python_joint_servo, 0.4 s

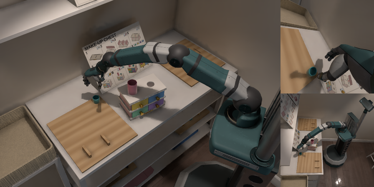R joints -2 61 56 26 -1, 820 45 928, 0 -1 -100, 100 6 0, 57, tips 15 11 124, 24 83 125, 6 83 126. Torso joints 653. Base. Camera 127 884 1980, 30 -62 -73, -90 -44 0
arm.servo_j([-0.041, 1.069, 0.980, 0.448, -0.024])
arm.gripper.move(0.057)
arm.move_thumb(0.015, 0.011, 0.124)
arm.move_index(0.024, 0.083, 0.125)
arm.move_middle(0.006, 0.083, 0.126)
torso.move(0.653)
base.move(0.000, 0.000, 0.000)

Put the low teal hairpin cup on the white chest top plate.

arm.servo_j([-0.040, 1.091, 0.975, 0.431, -0.024])
arm.move_thumb(0.016, 0.010, 0.124)
base.move(0.000, 0.000, 0.001)
